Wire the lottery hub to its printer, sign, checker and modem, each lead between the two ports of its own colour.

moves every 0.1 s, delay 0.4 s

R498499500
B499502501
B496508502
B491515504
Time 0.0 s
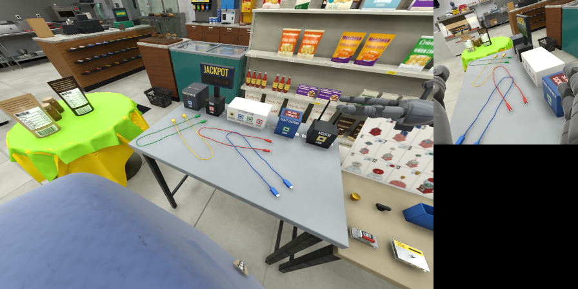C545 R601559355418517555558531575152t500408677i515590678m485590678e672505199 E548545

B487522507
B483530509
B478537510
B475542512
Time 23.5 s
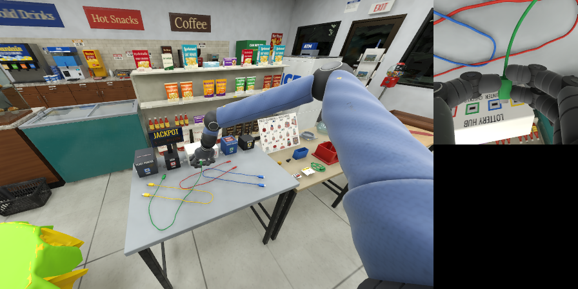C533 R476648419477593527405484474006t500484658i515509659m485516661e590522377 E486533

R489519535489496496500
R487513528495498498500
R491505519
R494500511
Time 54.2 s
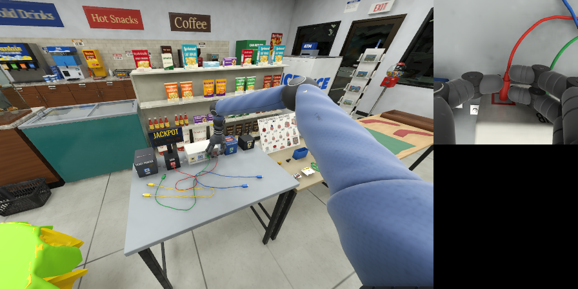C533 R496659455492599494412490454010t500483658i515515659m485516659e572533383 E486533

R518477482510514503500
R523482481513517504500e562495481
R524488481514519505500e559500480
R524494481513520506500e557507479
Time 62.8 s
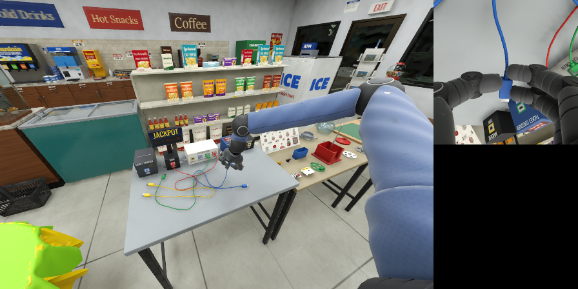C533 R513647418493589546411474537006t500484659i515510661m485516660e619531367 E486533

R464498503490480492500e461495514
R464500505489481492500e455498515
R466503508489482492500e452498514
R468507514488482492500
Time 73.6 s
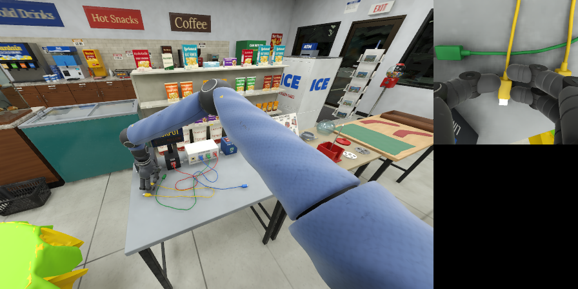C533 R404669398501600503484503401008t500482658i515510660m485517660e498533373 E486533

Rt500507497m500494498
Ri500493496m500494497
Rt500508496m500493497
hold
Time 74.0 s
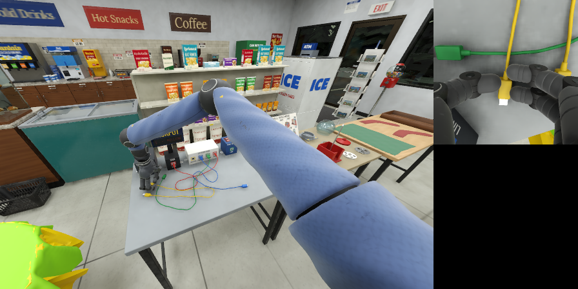C533 R404669398501600503484503401008t500483658i515510660m485516660e498533373 E486533

Rt500509496i500492496
R499497498
R499493498t500510495i500491495m500492496
R500486499501501501500
R500476499501502501500t500511494i500489494m500490496
R503467499503504503500
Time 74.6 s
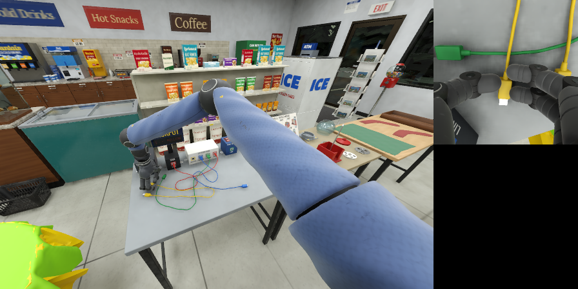C533 R404669398501600503484503401007t500483658i515510661m485516660e498533373 E486533

R507460499507507508500
R518462503510511511500t500513493i500488493m500489495e551475511
R532469505512513513500
R542480507512514514500t500514492
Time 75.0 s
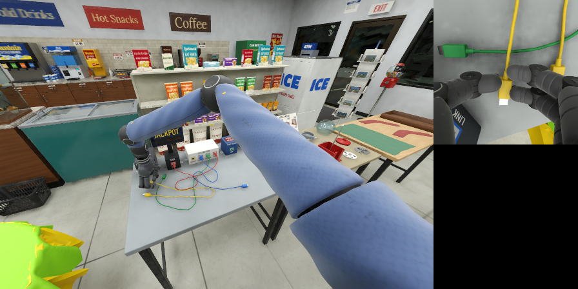C533 R404661397499600505482504402007t500483658i515510661m485516660e503527373 E486533

R547490509510515514500i500487492m500488494
R550498510507517512500t500515491e565506510
R553501510504518510500i500486492m500487494e559506506
R552500511500519507500t500516491e553505503
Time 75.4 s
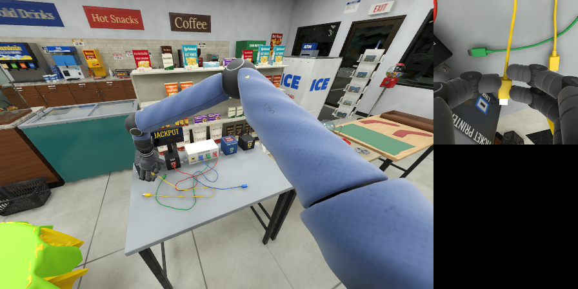C533 R413647400485596522464515408007t500483659i515510661m485516660e529518379 E486533

R553499512495519503500t500516490i500485491m500487493e547506501
R552499513490519499500e539503499
R550499513487517496500t500517489i500484490m500486492e530502498
R544502517485516494500e519503499
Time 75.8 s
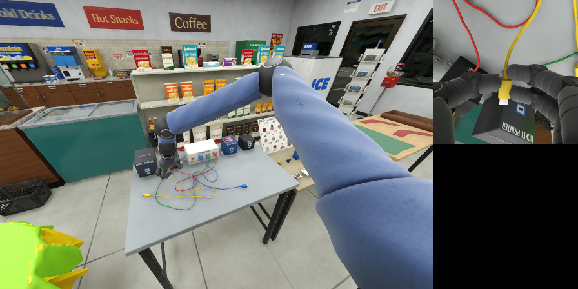C533 R432646404476591535443516420007t500483659i515510661m485516660e548519381 E486533

R538508522483515492500
R524514528482514492500t500519488i500483489m500485492
R505520533483512492500
R491521533488509494500m500484492
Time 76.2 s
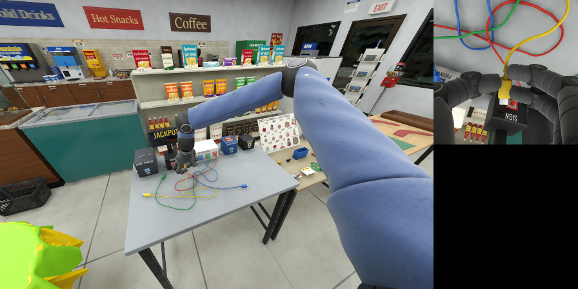C533 R457646411486595527421505439007t500483659i515510661m485515660e568520381 E486533

R486516529494505496500
R489509523498502498500t500520487i500482489m500483491e468512503
R492502516e479506501
R496499508t500521486i500481488m500482490e490503500
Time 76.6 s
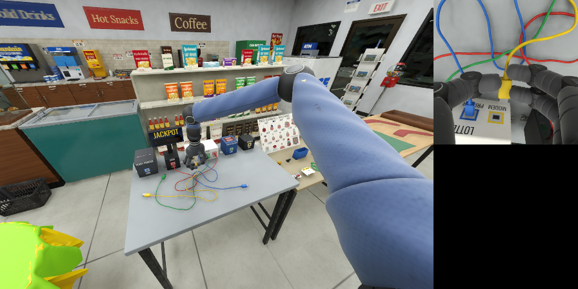C533 R466652422498600506411501454007t500484659i515510661m485515660e562526383 E486533

R498499502
Rt500522485i500480487m500481490
hold
hold
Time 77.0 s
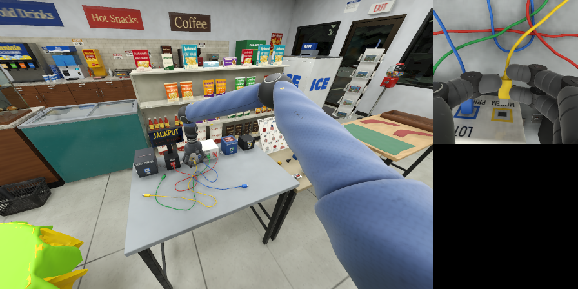C533 R462658432501600499409501458006t500484659i515510662m485515660e550531383 E486533

R499498499t500523484i500479486m500480489
hold
Rt500524483m500480488
Rt500525483i500478485m500479488
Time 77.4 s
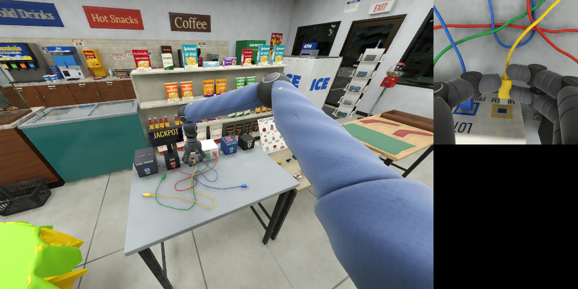C533 R462658433501600500409501458006t500484659i515510662m485515660e549530383 E486533

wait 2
R497499503502501500500t500526481i500477484m500478487
R496500507503502501500
R496501506502502501500
R497500504
R497499503501500500500
R497498504
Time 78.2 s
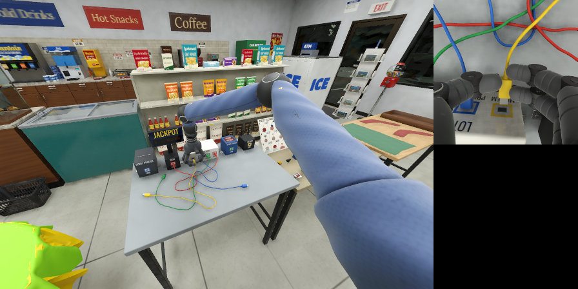C533 R461658434501600501409502459006t500484659i515510662m485515661e548530383 E486533

R497498505
R496499507
R495499509
R495499510
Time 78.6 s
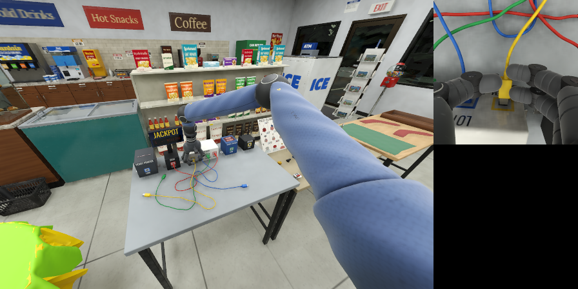C533 R460658437501600503408502460006t500484659i515510662m485516660e547531384 E486533

R495499511
R494499512
R494499512
R496499509i500476483m500477487
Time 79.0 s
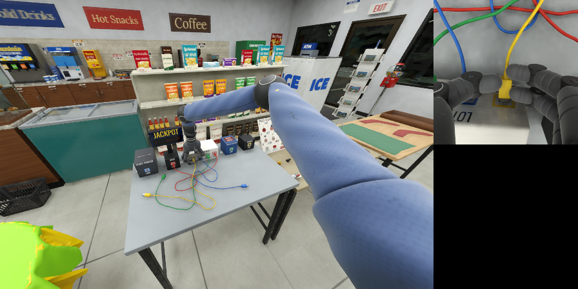C533 R459658439501600503408502460006t500484659i515509662m485516660e545532384 E486533

R497500504
R498500500
hold
R498500500
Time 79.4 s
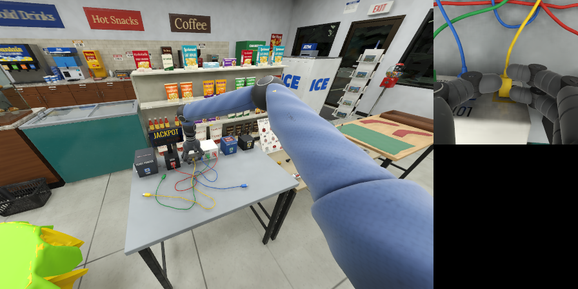C533 R458658441501600503408502460006t500484659i515510662m485516660e544533385 E486533

hold
hold
R499500498
R500500497
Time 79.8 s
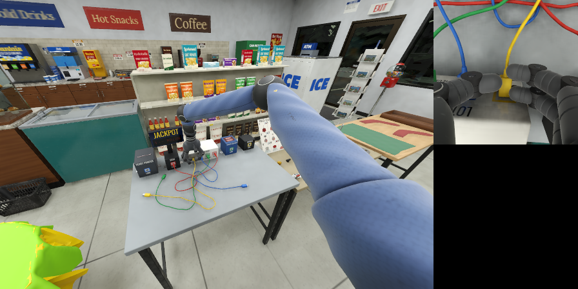C533 R459658440501600503408502460006t500484659i515510662m485515661e545532384 E486533

hold
hold
R499500497t500524483i500479485m500480488
R499500498t500512492i500492492m500490494
Rt500497497i500508496m500503498
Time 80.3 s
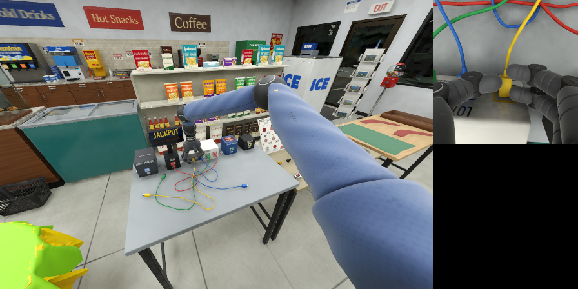C533 R459658440500600504408502460006t500484659i515510662m485515661e546532384 E486533

Rt500491500i500514498m500508500
R500496497t500490500i500515499m500509500
R500491495t500490502i500509501
R500482492501501501500t500496501m500502500
R498475487503503502500t500500501e511486498
R489473481508505504500t500502500i500499500
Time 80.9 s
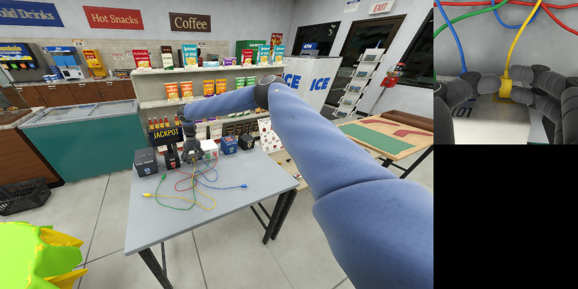C533 R459658439500600503408502460012t500482657i515515659m485518659e546532384 E486533

R477475475512508508500
R465485472513511510500
R457493472511513512500e499508502
R450499472506514511500e484510502
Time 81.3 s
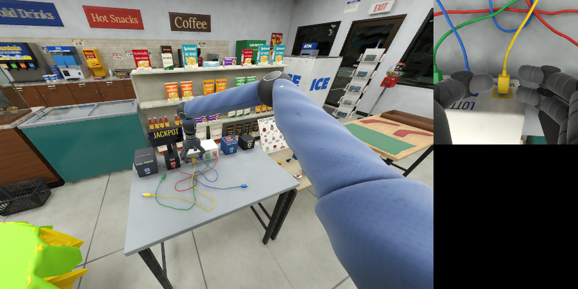C533 R459652436499600506408501462028t500473659i515524660m485524660e550528383 E486533

R449502472500515509500e472515503
R449505473493514504500e457518502
R453509475487513499500e445518499
R461519479485512495500e439522496
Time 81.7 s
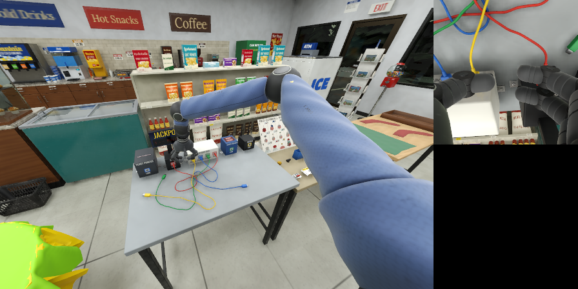C533 R445645426488596524403494476026t500475659i515523660m485524660e554526383 E486533

R470526484486511492500
R480527489488508492500
R488525493491506494500e459517492
R495520496495503496500e472507493
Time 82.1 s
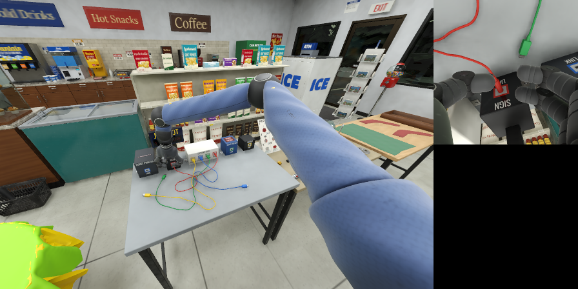C533 R422649414489598516401488501026t500475659i515523660m485524660e530534382 E486533

R497511497e485503496
R498505497500500500500e493502498
hold
hold
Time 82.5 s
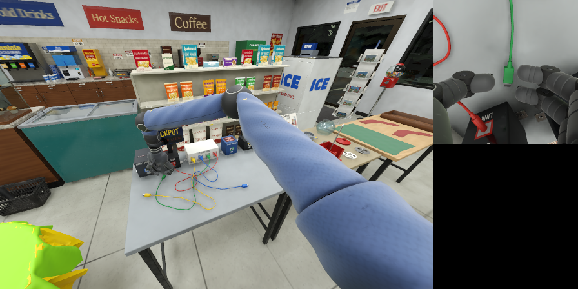C533 R415661409500600500401500514026t500475659i515523660m485524660e513540379 E486533

hold
R499502501t500503500i500498500m500497500
R499505502t500504498i500497499m500497499
R499508502t500502500i500498500m500498500
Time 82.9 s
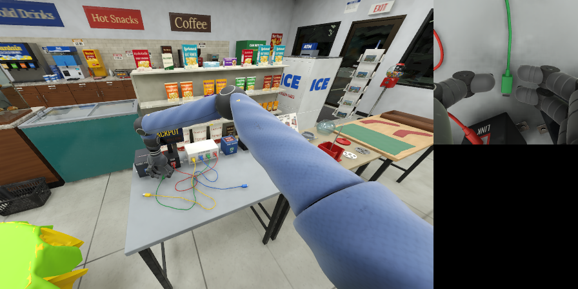C533 R414663409500600500401500514026t500475659i515523660m485524660e512540379 E486533

R498510502t500505497i500496498m500496498
R498509501t500498501i500500501m500500501
R499507500501501500500t500504499i500496499m500496499
R500504499t500498502i500501501m500501501
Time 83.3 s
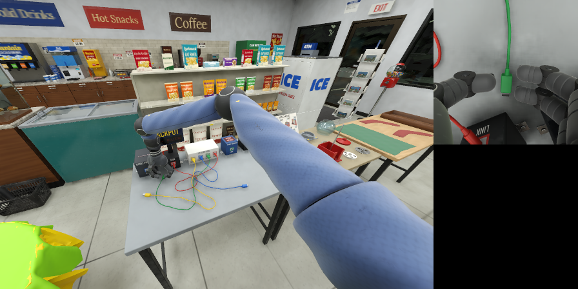C533 R414664410500600500401500514022t500477658i515522660m485522660e511541379 E486533

R500502498t500499501
hold
hold
R499499499
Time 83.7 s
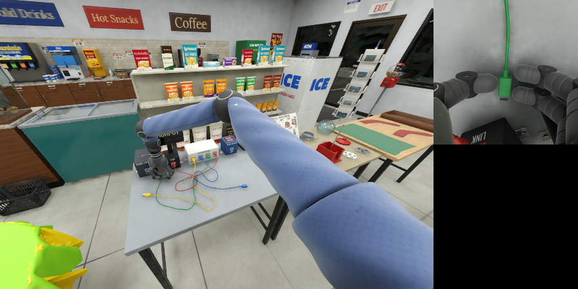C533 R414669411500600500401500515018t500479658i515520659m485520659e510544378 E486533

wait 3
Rt500505500i500495500m500495500
hold
Rt500505500
Rt500499500i500495500m500501500
Ri500495500m500501500
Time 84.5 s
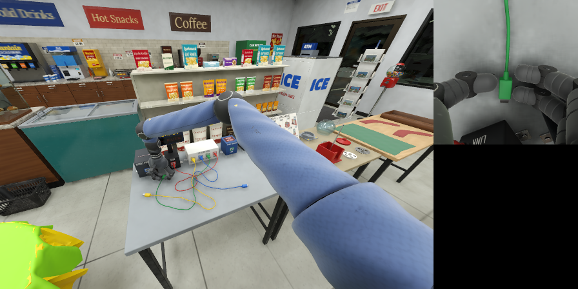C533 R414670411500600500401500515020t500478659i515520660m485520660e510544379 E486533

hold
Ri500495500
Rt500501500i500501500
Rt500510495i500493496m500492496
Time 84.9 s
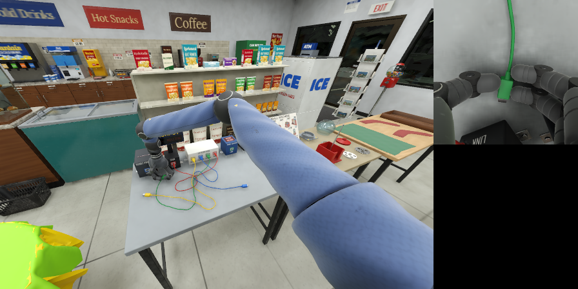C533 R414669411500600500401500515012t500481659i515514660m485518660e510544379 E486533

Rt500520489i500486492m500484492
Rt500525483i500480487m500479488
hold
Rt500524484i500480488m500479489
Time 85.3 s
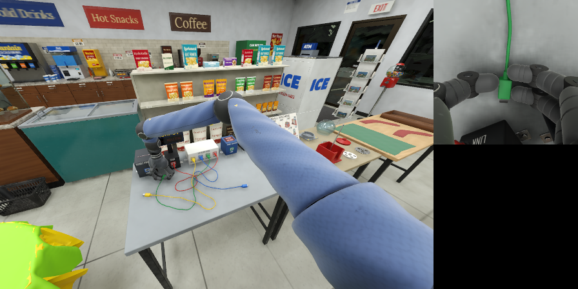C533 R414669411500600500401500515012t500480659i515511660m485518660e510544379 E486533

hold
Rt500524483
Rt500525483i500479487m500478488
hold
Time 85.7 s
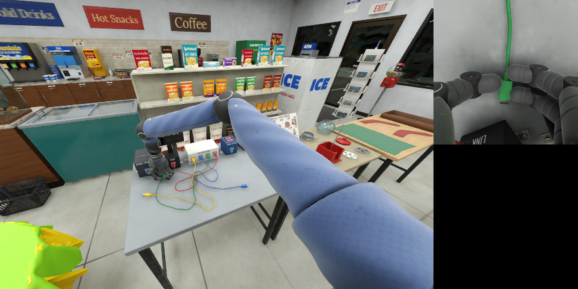C533 R414670411500600500401500515007t500484658i515510659m485516659e510544379 E486533

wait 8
R500496499
R500490499
R499480499
R500471499
R505461499502498502500e515475501
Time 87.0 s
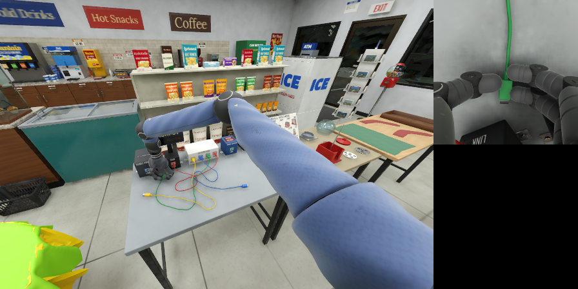C533 R414669411500600500401500515007t500484658i515510660m485516660e510544379 E486533

R512456501505497505500e532468504
R528462506509496507500e550466506
R543474509512495508500e566472507
R552486511513495508500e575485507
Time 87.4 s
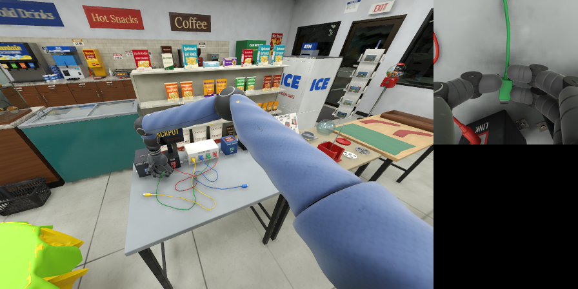C533 R414660411500600501401500514007t500484658i515510660m485516660e515536379 E486533

R555495511514495507500e575495505
R557500512515494505500e572498501
R556500512514493504500e567498497
R556500512513493501500e563498494
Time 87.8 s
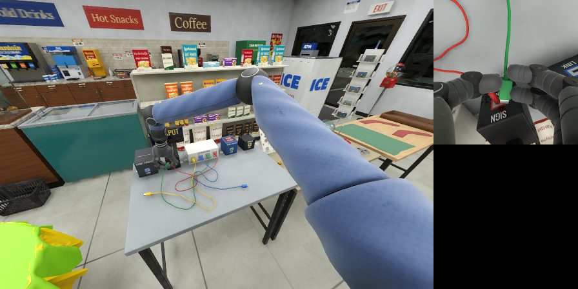C533 R425647414490599513401489508007t500484658i515510660m485516660e533525381 E486533

R557499512512494499500e557499492
R556499513509495497500e551500491
R557499513506494495500e548499489
R557499514503494492500e543497488
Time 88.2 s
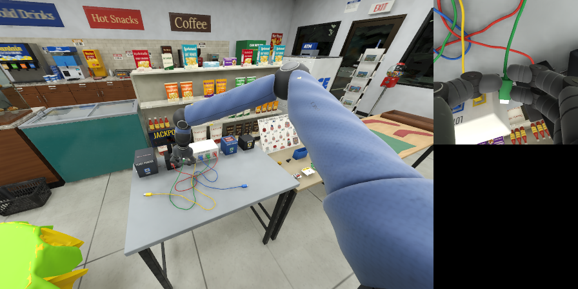C533 R449646420480592533402480496007t500484658i515510660m485516660e564522381 E486533

R555499514501494491500e536496488
R555499514497494490500e533495488
R556498515493495490500e531504490
R556497516490495490500e530509491
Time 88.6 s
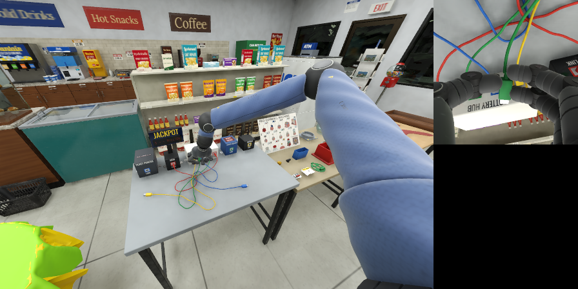C533 R477646427480588544402486483007t500484658i515510660m485516660e591520376 E486533

R555498516488494491500e525516494
R554498516485494492500
R553499516484495492500
R550502521484495494500
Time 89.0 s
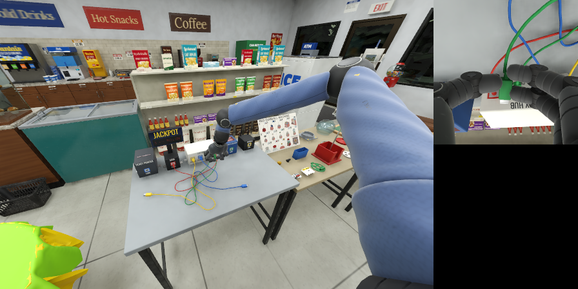C533 R498646433487591539403497475007t500484658i515510660m485516660e602519372 E486533

R543508527484495495500e482507510
R524518533486496497500e463513519
R502524537490497498500e448520525
R489522534495499498500e450521522
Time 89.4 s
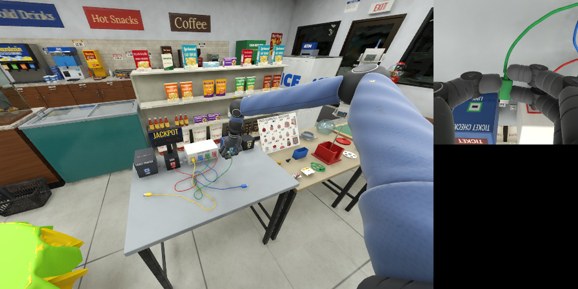C533 R525647441497599515406502465007t500484658i515510660m485516660e610523369 E486533

R487514528e460518516
R490506519e472512510
R493500512
R496498505
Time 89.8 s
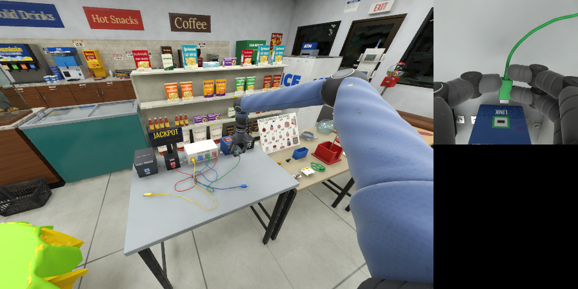C533 R533655455499600496408498460007t500484658i515510660m485516660e593529377 E486533

hold
hold
R499499499501499500500
hold
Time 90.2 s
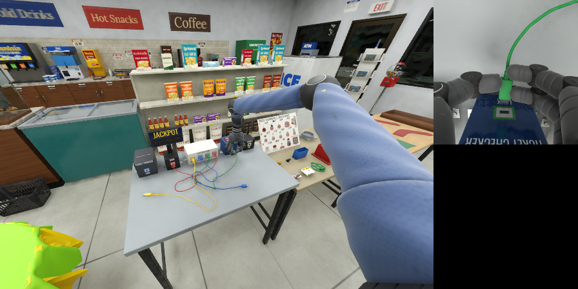C533 R530658463500600496408498460007t500484658i515510660m485516660e586532380 E486533

hold
hold
hold
R498499502500501500500
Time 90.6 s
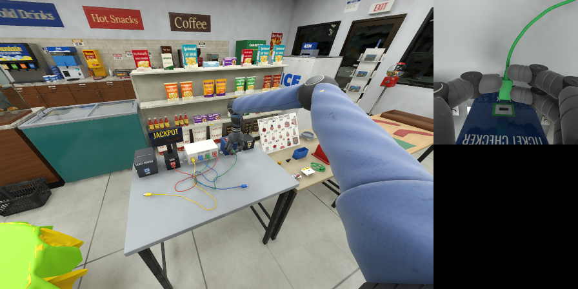C533 R530659464500600497409499460007t500484658i515510660m485516660e586532380 E486533

R496499505499501501500
R496499504
R498498503
R498498503
R498497504
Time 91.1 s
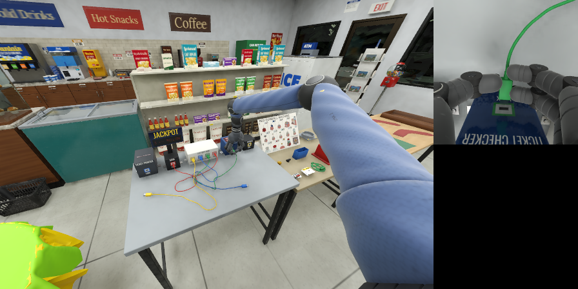C533 R530659464500600497408499460007t500484658i515510660m485516660e585532380 E486533

R497497504
R497497505
R497497506
R496497507
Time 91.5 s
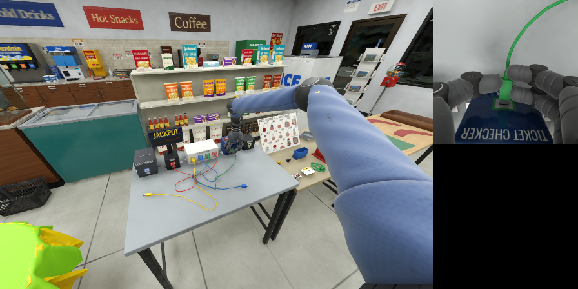C533 R529659466499600496408498460007t500484659i515510660m485516660e583533381 E486533

R496497509
R497498508
R497497507
hold
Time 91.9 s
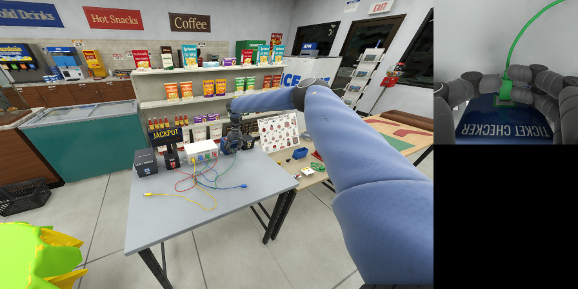C533 R528659468499600495408497460007t500484659i515510660m485516660e580534382 E486533

R498498503
R499498500
R500498499
hold
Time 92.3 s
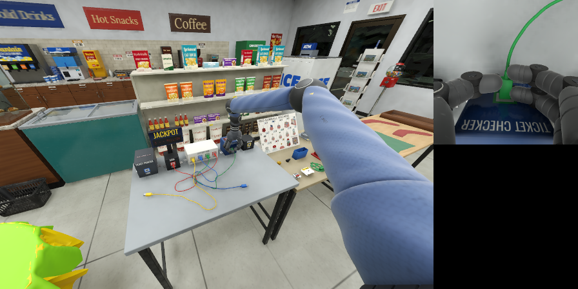C533 R528659470499600496408498460007t500484659i515511660m485516660e579535383 E486533

hold
R499498498
R500498497
hold
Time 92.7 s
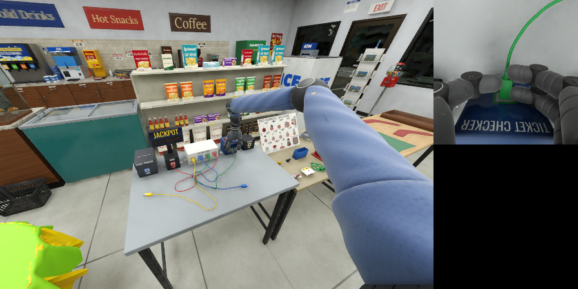C533 R528659469499600496408498460007t500484659i515511660m485516660e580534382 E486533

R500498497
hold
hold
R499498498t500523484i500481488m500480489
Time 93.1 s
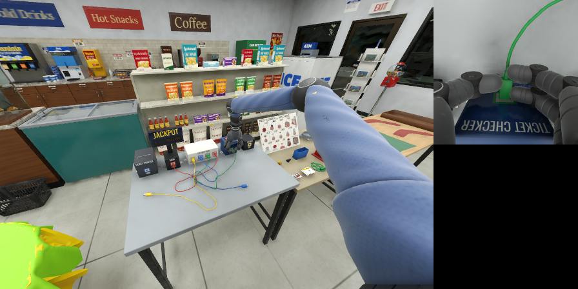C533 R528659468499600496408498460007t500484659i515510660m485516660e581534381 E486533

R499498499t500511492i500493494m500490494
Rt500496499i500507499m500502499
R500498498t500491501i500513500m500507500
R500495497t500490501i500514501m500507500
R501490495i500509501m500506500
R502482492501502500500t500498500i500503500m500502500
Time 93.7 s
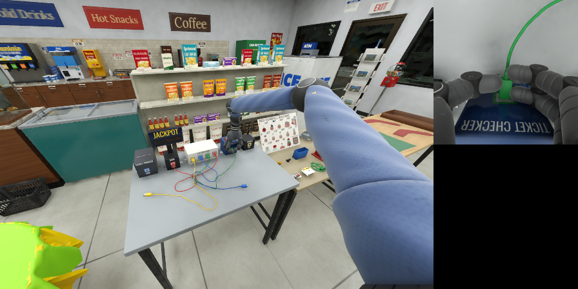C533 R528659468499600496408498460007t500484659i515511660m485517660e581534381 E486533

R503476487502504500500
R504475480506508500500e533485488
R504479474511513501500e547487483
R503483470514516503500e556495479
